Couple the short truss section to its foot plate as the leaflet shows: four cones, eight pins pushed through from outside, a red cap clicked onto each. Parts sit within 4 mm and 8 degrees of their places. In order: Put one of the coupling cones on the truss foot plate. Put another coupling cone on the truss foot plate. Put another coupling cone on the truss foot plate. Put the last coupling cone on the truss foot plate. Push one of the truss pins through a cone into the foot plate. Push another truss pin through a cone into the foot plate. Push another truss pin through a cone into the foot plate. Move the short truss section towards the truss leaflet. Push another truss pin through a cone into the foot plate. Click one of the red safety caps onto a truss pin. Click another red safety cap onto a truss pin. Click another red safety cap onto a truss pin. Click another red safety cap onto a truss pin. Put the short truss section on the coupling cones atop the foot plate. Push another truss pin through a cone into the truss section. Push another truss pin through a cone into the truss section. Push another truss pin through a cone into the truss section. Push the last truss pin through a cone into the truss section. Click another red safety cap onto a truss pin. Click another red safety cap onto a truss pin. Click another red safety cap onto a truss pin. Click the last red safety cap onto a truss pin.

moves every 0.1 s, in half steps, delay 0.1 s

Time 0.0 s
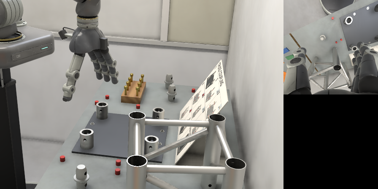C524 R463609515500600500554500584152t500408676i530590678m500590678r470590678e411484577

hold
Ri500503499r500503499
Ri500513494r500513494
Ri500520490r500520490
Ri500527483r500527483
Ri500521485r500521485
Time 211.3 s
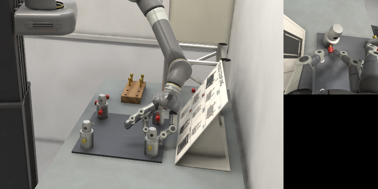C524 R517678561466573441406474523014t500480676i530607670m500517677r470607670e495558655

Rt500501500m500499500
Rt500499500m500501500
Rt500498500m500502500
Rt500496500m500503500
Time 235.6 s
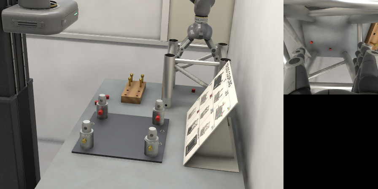C524 R568641676500600500401500514152t500405675i530592677m500592677r470592677e482525663

R500506500t500481486i500516489m500516489r500517488
Rt500477482i500523485m500523485r500523485
Rt500484486m500517489
Rt500486487r500512492
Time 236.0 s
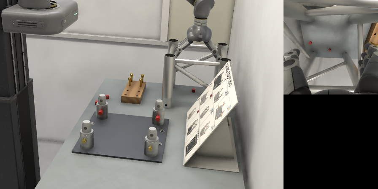C524 R568644676500600500401500514152t500393666i530609667m500609666r470609666e482526664

R503490499500500500500t500483485i500510492m500510492r500511492
Rt500479484i500510492m500511492r500512492
R503488499501500503500t500476481i500512490m500512490r500513490
R500486500502500505500t500475479i500513489m500513489r500513489
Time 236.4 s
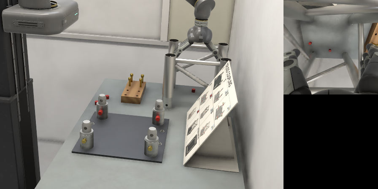C524 R568644676499600500401499514152t500394665i530611665m500612665r470612665e483527663

R498486499502500505500t500476478i500514489m500514489r500513489
R500484500502500505500t500477478i500514489m500514489r500513489
R501486498501500507500t500480480m500512490r500512490
R501488498501500507500i500509492
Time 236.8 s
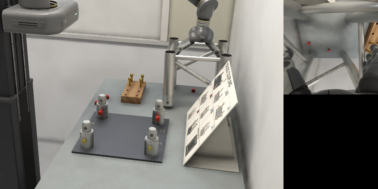C524 R568644676494600500401494514152t500378653i530619660m500619660r470619660e485530661

R498490499502500505500
Rt500489488
Rt500490489
Rt500491490i500507493
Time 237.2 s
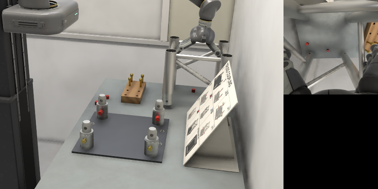C524 R568644676490600501402490514152t500376651i530620659m500619660r470619660e487532658

Rt500492492m500508493
R501486498r500508493
R501480498t500493494i500508493
R498470499t500494494
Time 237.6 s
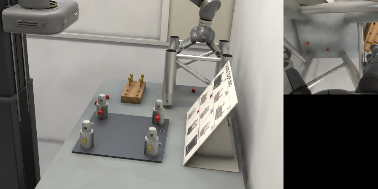C524 R569644676490600501402490514152t500376652i530618660m500619660r470619659e487532658

R498456499t500495495
R500442500t500496495
R499432497m500507494r500507494
R496428498t500497496m500506494r500506494
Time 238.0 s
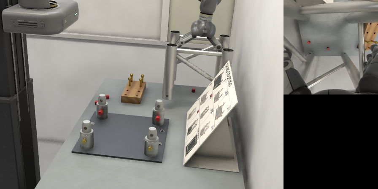C524 R569638676491600501401491514152t500377653i530619659m500620659r470620659e486528659

R493428501
R486428501t500497497
R474428502t500498498i500507494m500507494
R461430504t500499498r500508493
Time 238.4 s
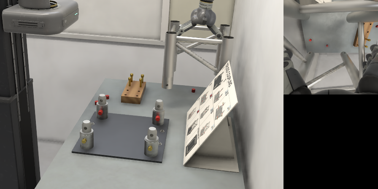C524 R567623676491600501401491515152t500379654i530619660m500618660r470618660e483518659

R449434506t500499499
R440436506i500506495
R432438504t500497498i500505495e447424505
R430442498
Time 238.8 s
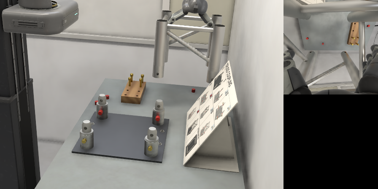C524 R555611678491600501401491515152t500383657i530620659m500619660r470618660e473503663

R429450488i500504495
R433458477i500505495r500509493
R436466467t500494495
R439472453i500508493r500508493
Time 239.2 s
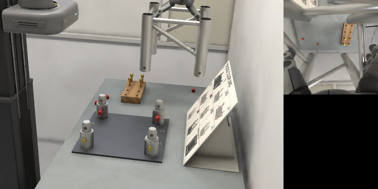C524 R540603675492600501401492514152t500384659i530617661m500619660r470620659e461488662

R441480440t500493494
R444484432t500492493r500506494
R445488431i500509493r500506494
R444488428t500491493
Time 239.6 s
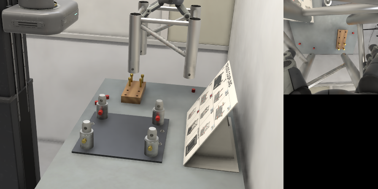C524 R529601663492600501401492514152t500384659i530617661m500619660r470619660e452478658

R445488426i500509493
R445488426t500491492i500508493
R446490429
R445490431
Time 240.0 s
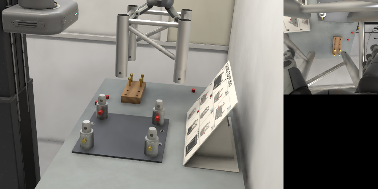C524 R516600645491600501401491514152t500383658i530620659m500619660r470617661e446469651

R446490429
R445490426t500491491i500507494r500509492
R445488426499502502500
R446488429t500490491i500506494r500510492
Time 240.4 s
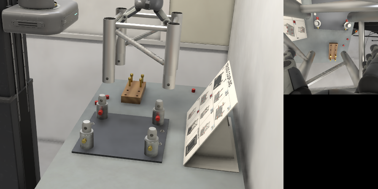C524 R504601630491600501401491514152t500384659i530619660m500618660r470617661e441463643

R446490429
R450492429t500489490r500510491
R456496426t500489490
R466500424i500508493
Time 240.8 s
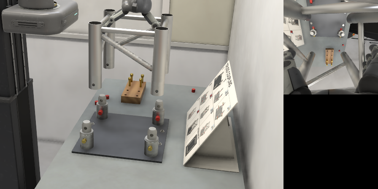C524 R492601614491600502401491514152t500384658i530617661m500618660r470618661e437458634

R477504421m500508493r500511491
R488508418499502502500i500509493
R496512416i500510493
R502514421i500509493r500511491
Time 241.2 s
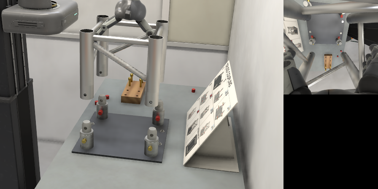C524 R488603598491600502401491514152t500384658i530618661m500618660r470618660e441457628

R504518431i500508493m500508493
R501522448t500490491r500510491
R501524469i500507493
R502522488m500509493
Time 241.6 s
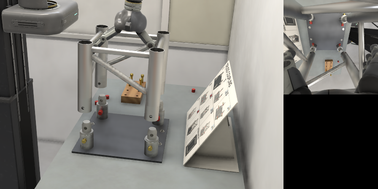C524 R489611582490599501402490514152t500384658i530619660m500618660r470619660e453462625

R499516497i500507493
R499506502m500508493r500509491
R497496501
hold
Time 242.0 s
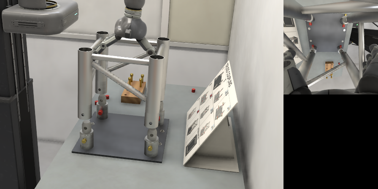C524 R489616582490600501402490515152t500384658i530618660m500619660r470618660e459466624

hold
R500490500r500511490
Rr500512490
Ri500509492
Rt500491492
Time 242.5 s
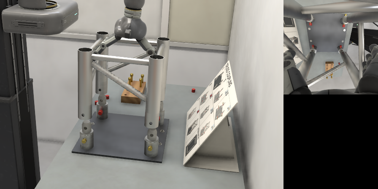C524 R489616581490600501402490515152t500384658i530618661m500618660r470618660e459465624

Rr500511490
R500492500501500498500i500510491m500508492
R498498499505500496500
R499504497505500496500m500509492
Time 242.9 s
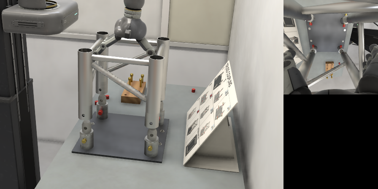C524 R489616582491600502401491515152t500384658i530618660m500617661r470618660e459465623

R499506497
R500506500
R499508502
R497508501i500511491m500510491
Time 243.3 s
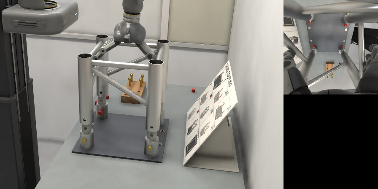C524 R489620581493600503401492515152t500384658i530618661m500618660r470618660e462467621

R498508499
R498508499
R498508499t500490491m500510491
R498508499
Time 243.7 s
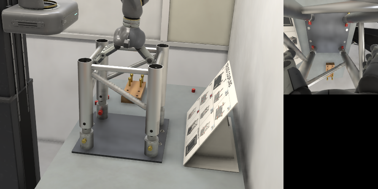C524 R489624581493600503401492515152t500384658i530620660m500618660r470618660e465469620

R498508499
R498510499i500508492
R499510502
R500506500m500511491
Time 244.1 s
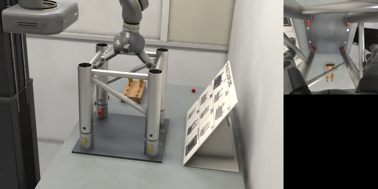C524 R489629581493600503401492515152t500384658i530619660m500618660r470618660e469472618

Ri500509492r500512490
hold
R498494499i500506495m500508492
Rt500492493i500501499m500507493r500509492
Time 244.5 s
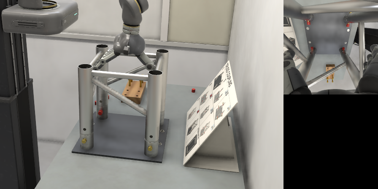C524 R489630581493600503401493515152t500383657i530620659m500621659r470621659e470473618

Rt500503504i500491505m500492504r500492504
R498490499501500498500t500509509i500486509m500487509r500485509
R498488499t500511510i500487509m500487509
R497492501499500497500t500514511i500489508m500489508r500489508
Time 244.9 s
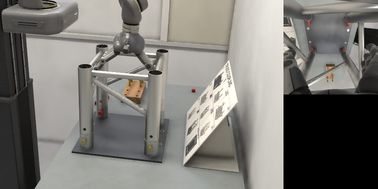C524 R489628581494600503401493515152t500386661i530610665m500611665r470611665e469472618

R499492502497500496500t500515510i500487509m500488508r500487509
R499492502497500496500t500515509i500487508m500486508r500488508
R497492501497500496500t500514507i500487507m500487508r500487508
R500492500497500496500t500510504i500494503m500489504r500489504
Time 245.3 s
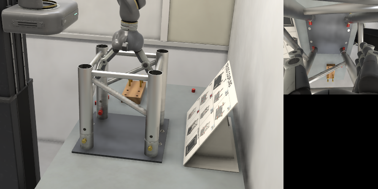C524 R488627581496600502401496515152t500402673i530595675m500596675r470597674e467470618

R500492500499500497500i500495502m500496502r500495503
R499492502499500497500t500503501i500496501m500496501r500496501
R497494501499500497500t500500501i500493502m500495502r500494502
R498496499499500497500t500495499i500498500m500498500r500498500
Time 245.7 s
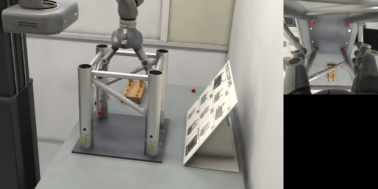C524 R488625582499600501401499515152t500410676i530588678m500588678r470589678e464468617

R500496500t500502501
R500496500498500499500t500502500
R500494500t500506501i500496500m500496500r500496500
R500488500t500504500m500495500r500495500
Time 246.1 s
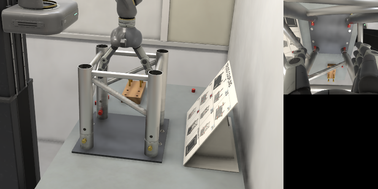C524 R488624582500600500401500515152t500410676i530587678m500587678r470587678e463467617

R500480500t500504500i500496500m500495500r500495500
R500472500t500503500i500498500r500497500
R500460500t500503500
R500444500t500503501i500499500m500498500r500498500
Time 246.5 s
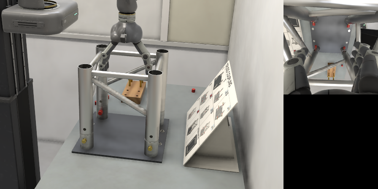C524 R488619581500600500401500515142t500415677i530581679m500581678r470581678e459464619

R500434500t500500499m500500499r500500499
R500428500t500503500i500498500m500498500r500498500
R500434500t500500499i500500499m500501500r500501500
R500448500
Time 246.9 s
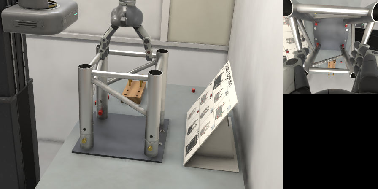C524 R488604582501600500401501515138t500418677i530580679m500579678r470579678e445457621

R500468500
R501486498i500501500
hold
hold
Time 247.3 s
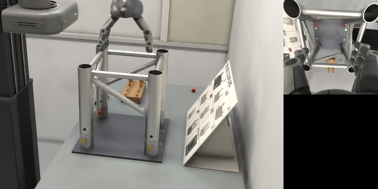C524 R488598581500600500401500515141t500417676i530581678m500581678r470581678e437454620

hold
Ri500501500m500501500r500502500
Rt500498500i500512497m500503500r500511497
Rt500494500i500525491m500506500r500523492
Rt500493500i500535484m500508500r500533485
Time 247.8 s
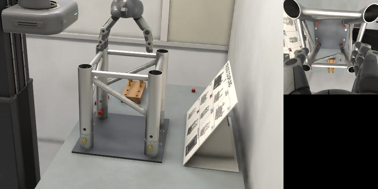C524 R488598581500600500401500515144t500416676i530588676m500583678r470587677e437454620

Rt500493500i500527486m500506500r500532482
Ri500515490r500521486
Ri500509493
hold
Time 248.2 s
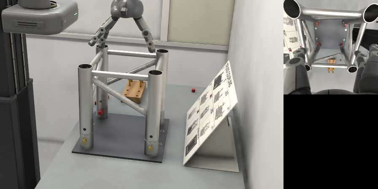C524 R488598581500600500401500515152t500408676i530620661m500590678r470623659e437454620

hold
R516496516503498504500t500508500m500492500
R535494533506494506500t500512500m500488500
R538496544508492507500t500511500m500488500
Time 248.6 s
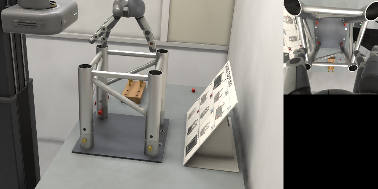C524 R491598584498600501401498513150t500412677i530625657m500585678r470624657e438455621

R530498549510492503500t500509499m500489499
R522498551509492500500t500508500m500489500
R520498555509492500500t500507500m500488500
R518502558512494500500t500507499m500488500
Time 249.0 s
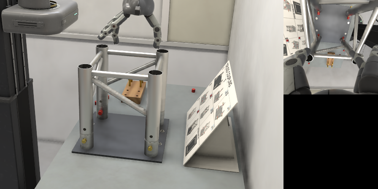C524 R497597595496600507400495507123t500424676i530625657m500570678r470624657e441456624

R518504558513494498500t500507499m500488500
R515504556510492499500t500507499m500488500
R512506557510492499500t500508500m500488500
R511510559510494499500t500509500m500488500
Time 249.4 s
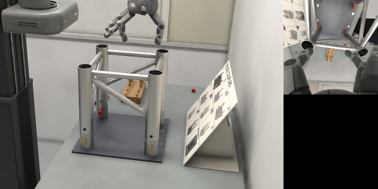C524 R501598608496599514400495501100t500432676i530625657m500555678r470624657e442457626

R512514557509494500500t500510500m500488500
R510518556509494500500t500510500m500488500
R509524555508494502500t500510500m500488500
R506528551508494502500t500510500m500488500
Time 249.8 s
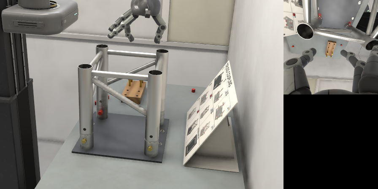C524 R503602621494598520400495496075t500442676i530625657m500541678r470624657e445459629

R506532551508494502500t500511500m500488500
R505534549508494502500t500512500m500495500
R503536548508494502500t500512500m500495500
R502538547508492502500t500512500m500496500
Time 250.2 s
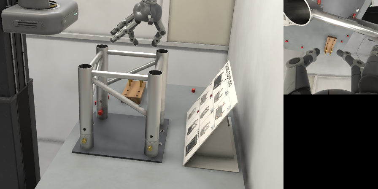C524 R504609632491597524401493491051t500455676i530625657m500529678r470624657e452464633

R503540545506492501500t500512500
R503540545506494501500t500512500
R503542545508494502500t500503499i500499500m500494498r500499501
R503542545509494500500t500510497i500496503m500482494r500495505
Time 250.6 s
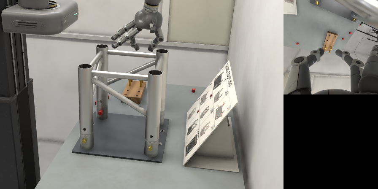C524 R505618643488595528401491485034t500468676i530625657m500525678r470624657e459470637

R501542544509494500500t500502500i500500499m500499500r500501500
R501540544506494501500t500508498i500498502m500493498r500497502
R501540544506494501500t500500501i500503498m500510503r500502498
R501542544509494500500t500500501m500508502r500504496
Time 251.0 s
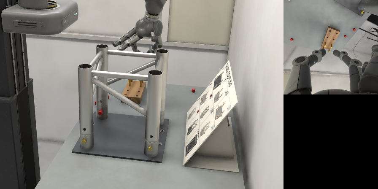C524 R505627652485594532402491481022t500472675i530623658m500517676r470622659e466477641

R500542541509494500500r500503497
R502542542509494500500r500505496
R500542546509494500500
R500542546509494500500
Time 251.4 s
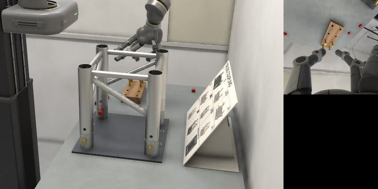C524 R505637663482591537404491475029t500472676i530625657m500525678r470621661e473485643

R500542541507494499500
R500542541507494499500
R499542543509494500500
R499542543509494500500e523544513
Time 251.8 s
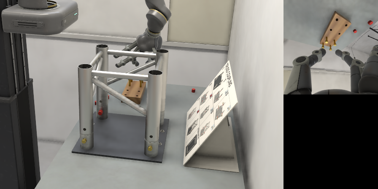C524 R505647673479589541405492469030t500472676i530625657m500525678r470623658e479494646

R499542543510494499500e520544513
R499540536508496498500
R498538529507498499500
R499536522504498500500
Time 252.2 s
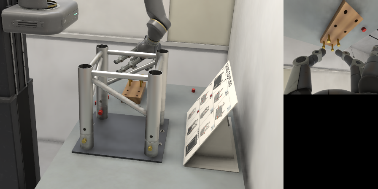C524 R505656682478586546407494465030t500472676i530625657m500525678r470623658e483504649

R501534519504498500500
R500530512
R499524502
R500512500
